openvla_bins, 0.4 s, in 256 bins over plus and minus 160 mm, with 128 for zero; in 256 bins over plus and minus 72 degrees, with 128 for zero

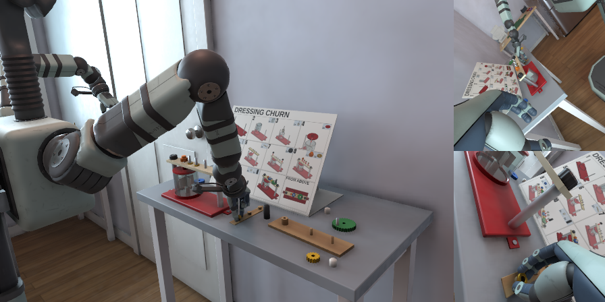R 31 180 1007, 9 94 32, 27 -34 90, 11, tips 13 27 104, 20 49 105, 6 51 106, -8 34 52. L -437 -108 1363, 7 96 28, -80 -11 59, 35, tips 13 -15 104, 20 -63 105, 5 -63 105, -8 -34 56. Base. Camera 469, -7 -96 -27

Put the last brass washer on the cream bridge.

127 116 126 128 128 128 0 128 128 128 128 128 128 128 128 128 128 128 127 128 128 128 128 128 128 112 128 128 128 128 128 128 128 128 128 128 128 128 128 128 128
